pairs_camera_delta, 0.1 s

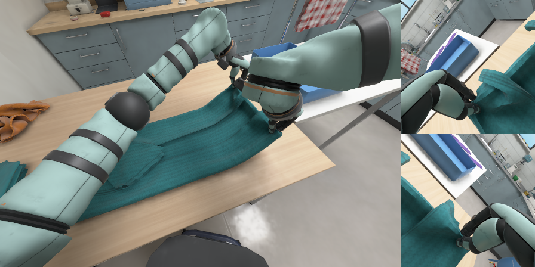R 204 -13 364, 6 58 81, 94 -30 15, 2, tips 12 28 105, 17 42 104, 7 43 105. L 133 -176 488, 5 59 81, -94 30 -15, 2, tips 13 -28 105, 18 -43 105, 3 -41 106. Base. Head 9 36. Camera 405, -5 -58 -81

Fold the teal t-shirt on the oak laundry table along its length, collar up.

R: position x=-14 y=-9 z=-19 rotation rx=-0.1 ry=+0.0 rz=+0.0 grip=-2 thumb thumb_x=+5 thumb_y=+32 thumb_z=-16 index index_x=+0 index_y=-16 index_z=-9 middle middle_x=-2 middle_y=-9 middle_z=-5 | L: position x=-12 y=-8 z=-20 rotation rx=-0.2 ry=+0.0 rz=+0.1 grip=-2 thumb thumb_x=+4 thumb_y=-34 thumb_z=-17 index index_x=-2 index_y=+19 index_z=-10 middle middle_x=+1 middle_y=+11 middle_z=-6 | base forward=+0 left=+0 turn_left=+0.0
